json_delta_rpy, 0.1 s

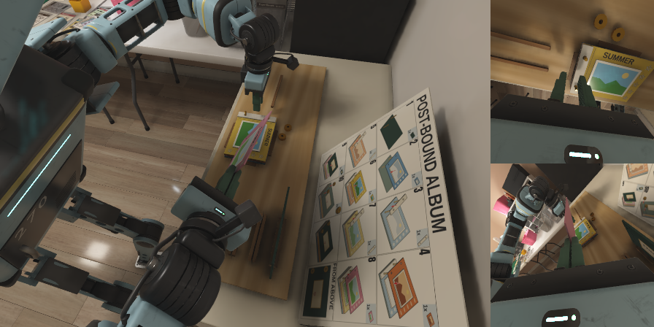R 497 70 1033, 4 95 -30, 84 -20 -51, 1. L 479 409 894, -1 1 -100, -4 -100 -1, 23. Camera 589 -180 1436, -15 56 -81, 98 21 -4

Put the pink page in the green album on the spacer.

{"right": {"position": {"x": -1.3, "y": 11.2, "z": -1.4}, "rotation": {"roll": -0.4, "pitch": 3.5, "yaw": -0.9}, "grip": 0.00}, "left": {"position": {"x": -0.4, "y": 13.3, "z": 2.7}}}
